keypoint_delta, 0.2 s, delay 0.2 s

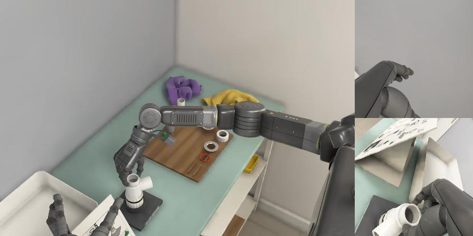R -127 982 808, 0 100 0, -67 0 -75, 22, tips 15 21 124, 15 71 125, 6 43 73, -10 41 65, -21 39 59. L -161 621 452, 2 -17 98, 100 1 -2, 96, tips 15 12 123, 21 -106 124, 4 -106 125, -13 -107 122, -28 -104 102. Base. Camera 1142, 1 66 75, 100 -2 0

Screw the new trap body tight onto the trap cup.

R501500501496501474502501524t502515497i501487497m501500496r500500495l501500496 L500500500
